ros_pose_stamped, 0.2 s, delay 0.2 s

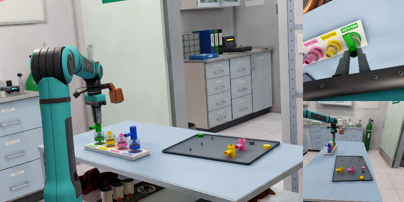R 548 351 131, 0 0 -100, 21 98 0, 19. Camera -708 -1081 530, 74 65 -17, 65 -76 -8
pose: {position: {x: 0.5483, y: 0.3513, z: 0.1311}, orientation: {x: 0.103, y: 0.995, z: -0.002, w: 0.002}}
gripper: {position: 0.0195}

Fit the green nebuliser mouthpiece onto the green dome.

pose: {position: {x: 0.5479, y: 0.3514, z: 0.1283}, orientation: {x: 0.103, y: 0.995, z: -0.002, w: 0.002}}
gripper: {position: 0.0137}
